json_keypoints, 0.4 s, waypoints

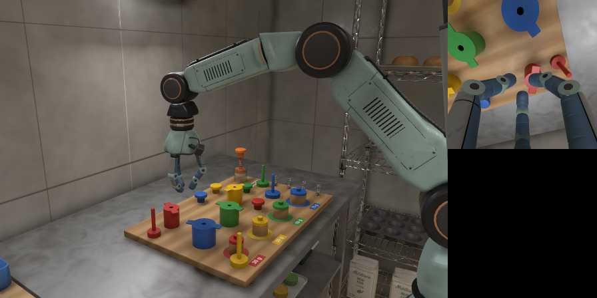R 539 128 147, -1 -1 -100, 74 67 -1, 21, tips 0 -18 147, 16 9 147, -16 9 147. Base. Camera -92 721 477, 62 -74 -26, -76 -64 0
{"arm": {"points": [540.6, 129.2, 266.7, 524.2, 114.3, 147.0, 554.7, 141.9, 146.4], "thumb": [0.0, -18.5, 146.6], "index": [16.1, 9.4, 146.6], "middle": [-16.0, 9.4, 146.5]}, "base": [0.0, 0.0, 0.000]}

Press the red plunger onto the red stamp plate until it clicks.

{"arm": {"points": [574.7, 210.0, 241.4, 558.8, 195.9, 121.6, 589.3, 223.3, 121.3], "thumb": [0.0, -19.1, 146.5], "index": [16.0, 9.4, 146.5], "middle": [-15.9, 9.4, 146.6]}, "base": [-0.2, 0.2, 0.000]}
